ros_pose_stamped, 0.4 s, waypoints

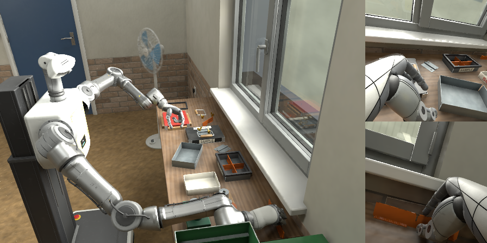R 888 -454 25, 62 31 -73, 79 -18 59, 10, tips 16 32 134, 16 70 136, 7 47 80, -11 43 71. L 578 217 111, 0 -71 -70, -100 0 0, 24, tips 14 -23 135, 16 -79 135, 7 -47 80, -11 -44 71. Base. Camera 471 -1196 837, 9 89 -44, 99 -12 -4
right_pose: {position: {x: 0.8884, y: -0.4536, z: 0.0251}, orientation: {x: 0.680, y: 0.633, z: 0.355, w: 0.105}}
right_gripper: {position: 0.0099}
right_thumb: {thumb_x: 0.0156, thumb_y: 0.0325, thumb_z: 0.1339}
right_index: {index_x: 0.0162, index_y: 0.0701, index_z: 0.1356}
right_middle: {middle_x: 0.0068, middle_y: 0.0470, middle_z: 0.0803}
right_ring: {ring_x: -0.0108, ring_y: 0.0434, ring_z: 0.0711}
left_pose: {position: {x: 0.5782, y: 0.2171, z: 0.1107}, orientation: {x: 0.651, y: -0.653, z: 0.274, w: 0.273}}
left_gripper: {position: 0.0239}
left_thumb: {thumb_x: 0.0139, thumb_y: -0.0227, thumb_z: 0.1345}
left_index: {index_x: 0.0162, index_y: -0.0786, index_z: 0.1351}
left_middle: {middle_x: 0.0071, middle_y: -0.0469, middle_z: 0.0803}
left_ring: {ring_x: -0.0106, ring_y: -0.0437, ring_z: 0.0712}
base: {forward: 0.0000, left: 0.0000, turn_left: 0.000}

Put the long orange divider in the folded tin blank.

right_pose: {position: {x: 0.8888, y: -0.4537, z: 0.0238}, orientation: {x: 0.680, y: 0.633, z: 0.355, w: 0.105}}
right_gripper: {position: 0.0031}
right_thumb: {thumb_x: 0.0166, thumb_y: 0.0367, thumb_z: 0.1342}
right_index: {index_x: 0.0172, index_y: 0.0641, index_z: 0.1356}
right_middle: {middle_x: 0.0067, middle_y: 0.0476, middle_z: 0.0802}
right_ring: {ring_x: -0.0107, ring_y: 0.0434, ring_z: 0.0712}
left_pose: {position: {x: 0.5785, y: 0.2170, z: 0.1106}, orientation: {x: 0.651, y: -0.653, z: 0.273, w: 0.273}}
left_gripper: {position: 0.0241}
left_thumb: {thumb_x: 0.0142, thumb_y: -0.0229, thumb_z: 0.1345}
left_index: {index_x: 0.0161, index_y: -0.0787, index_z: 0.1351}
left_middle: {middle_x: 0.0071, middle_y: -0.0469, middle_z: 0.0804}
left_ring: {ring_x: -0.0106, ring_y: -0.0437, ring_z: 0.0713}
base: {forward: 0.0000, left: 0.0002, turn_left: 0.000}
